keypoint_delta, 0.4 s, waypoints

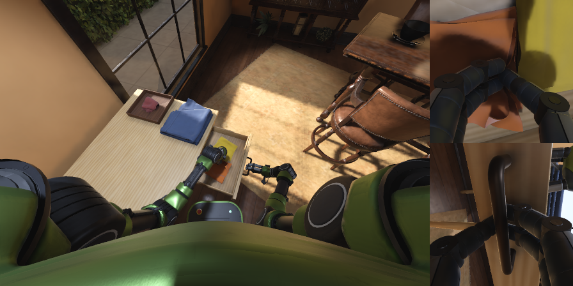R 214 901 296, -91 25 33, -24 -97 9, 0, tips 0 -4 142, 12 1 143, -12 1 143. L 35 899 345, 3 100 3, 71 -4 70, 0, tips 0 5 147, 12 -5 147, -12 -4 148. Base. Head 0 62. Camera 1625, 0 88 47, 100 0 0

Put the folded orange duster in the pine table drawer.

R501498500500501499500501499t500515491i500492495m500491495 L501504502500499500500500500t500489495i500510496m500510495 B500500500
